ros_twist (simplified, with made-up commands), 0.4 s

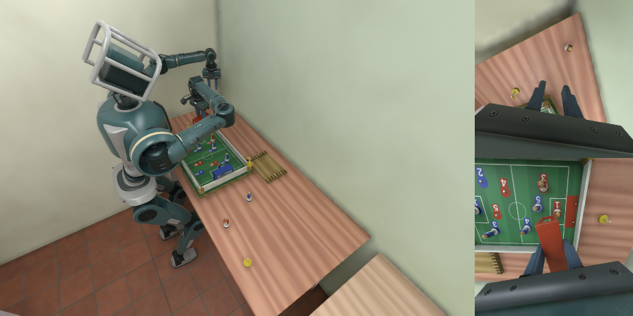R 370 125 196, 1 0 -100, -25 97 0, 35. L 572 361 216, 0 0 -100, 80 -60 0, 32. Base. Camera -18 -841 925, 38 58 -72, 84 -54 1

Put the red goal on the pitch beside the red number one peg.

right_twist: {linear: {x: -0.087, y: 0.119, z: -0.131}, angular: {x: 0.01, y: 0.00, z: -0.52}}
right_gripper: {position: 0.027}
left_twist: {linear: {x: 0.000, y: 0.000, z: 0.000}, angular: {x: 0.00, y: 0.00, z: 0.00}}
left_gripper: {position: 0.032}
cmd_vel: {linear: {x: 0.000, y: 0.000}, angular: {z: 0.000}}
